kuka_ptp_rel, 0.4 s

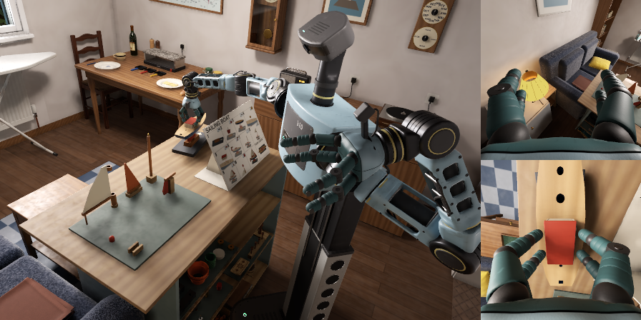R joints 32 76 -35 39 -102 77 -7, 329 -739 153, -3 -9 -100, -83 56 -2, 50, tips 19 -33 131, 19 33 131, -19 33 131, -19 -33 131. L joints 116 127 -51 134 -65 72 -80, 306 407 618, 94 -10 -33, -9 -100 2, 112, tips 19 66 131, 19 -66 131, -19 -66 131, -19 66 131. Torso joints 900. Base. Camera 542 818 924, -26 -80 -54, -96 25 8

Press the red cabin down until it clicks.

R: PTP_REL {A1 2.12, A2 -1.76, A3 -0.92, A4 -1.85, A5 -2.76, A6 0.38, A7 -0.05}
R: GRIP(48.4)
